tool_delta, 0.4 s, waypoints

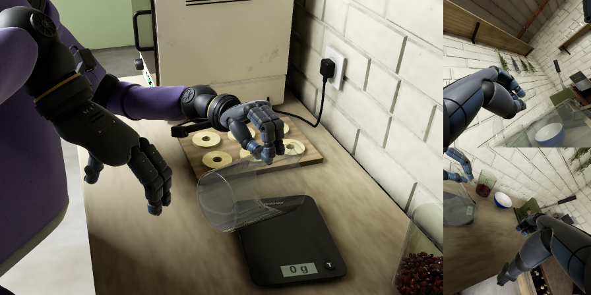R -115 373 464, 0 100 0, 89 0 -46, 83, tips 17 -11 104, 26 92 107, 7 92 107. L 78 413 603, 50 44 -75, -38 89 27, 3, tips 17 -29 105, 26 -48 106, 7 -48 106. Camera 655, 1 56 83, 100 -1 0

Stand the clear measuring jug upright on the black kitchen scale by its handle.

R500500500500500500500 L500503505497481529497t505466481i500524484m500514493
